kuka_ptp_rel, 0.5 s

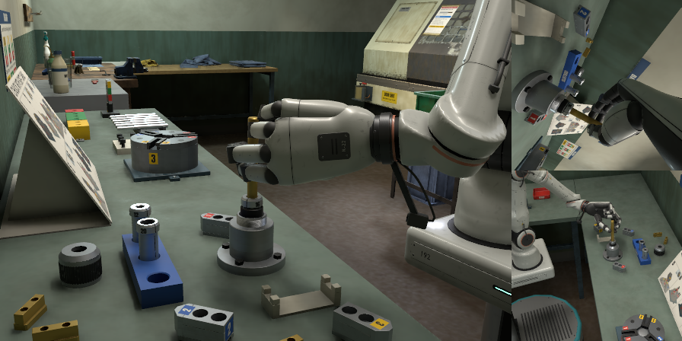R joints -21 2 138 -124 88 30, 516 -126 176, 1 -99 -16, 100 1 0, 11, tips 22 48 176, 34 80 178, 9 80 177, -15 61 79, -31 60 72. Torso joints 441. Camera 918 501 364, -52 -81 -27, -84 54 1

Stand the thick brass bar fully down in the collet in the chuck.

PTP_REL {A1 0.11, A2 2.11, A3 0.39, A4 -0.97, A5 0.41, A6 2.43}
GRIP(0.0)
